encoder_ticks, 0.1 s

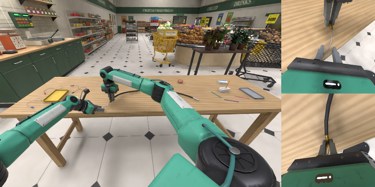R joints 79 37 -71 62 76 -97 -98, 750 -358 47, 0 -1 -100, -86 -51 0, 11. L joints 83 -11 -99 36 134 -46 120, 734 -258 23, 5 -76 -65, -100 -6 0, 29. Torso joints 564. Camera 122 -63 526, 61 -57 -54, -68 -73 0
2952,2469,1240,2748,2912,947,928,11,2996,1926,918,2461,3576,1530,3415,29,564

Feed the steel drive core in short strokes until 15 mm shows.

2952,2469,1239,2749,2912,947,927,0,2993,1930,922,2460,3576,1521,3405,0,564
